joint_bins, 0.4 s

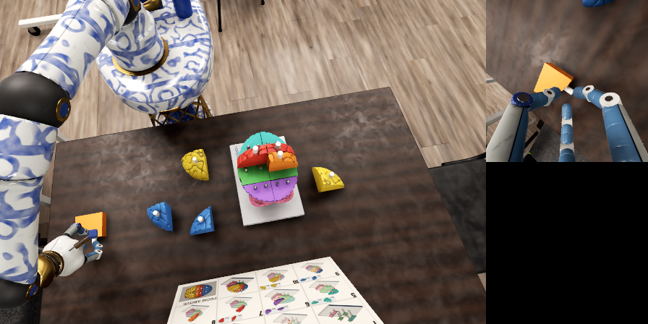R joints 20 72 -13 55 4 76 -20, 504 -263 811, -41 5 -91, 90 -15 -41, 24, tips 0 -20 146, 17 10 146, -18 10 147. Torso joints 573. Base. Camera 709 138 1566, -38 8 -92, 27 96 -3

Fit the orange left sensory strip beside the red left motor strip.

132 141 129 107 126 139 122 44 128 128 128 128 128 128 128 128 128 128 128 128 128
